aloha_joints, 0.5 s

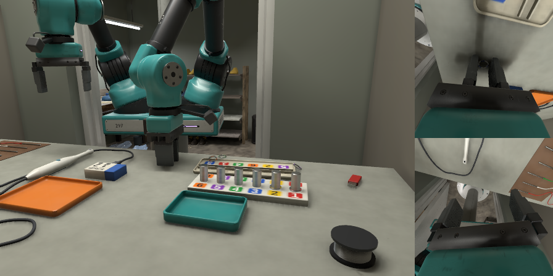R joints -22 34 112 -26 46 24, 566 -100 172, 0 0 -100, 31 -95 0, 94. L joints -8 48 107 -38 34 127, 630 173 12, 0 0 -100, 100 -9 0, 24. Camera 1236 352 217, -96 -14 -25, -14 99 -2
[-0.143, 0.843, 1.868, -0.661, 0.587, 2.212, 0.25, -0.388, 0.585, 1.949, -0.458, 0.798, 0.426, 1.00]

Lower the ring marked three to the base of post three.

[-0.147, 0.828, 1.866, -0.644, 0.600, 2.197, 0.14, -0.388, 0.585, 1.948, -0.458, 0.798, 0.426, 1.00]
